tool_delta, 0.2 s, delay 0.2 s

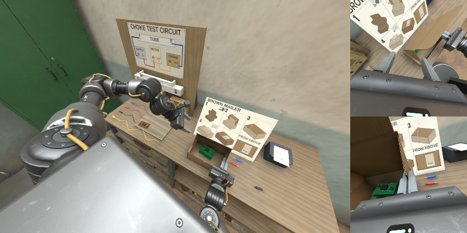R 280 640 273, 51 10 85, 86 0 -51, 2. L 73 480 400, 64 76 12, -5 20 -98, 69. Base. Camera 751, 0 72 69, 100 0 0

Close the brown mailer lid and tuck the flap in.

R496500501500497500498 L563507533481479525500 B500500500
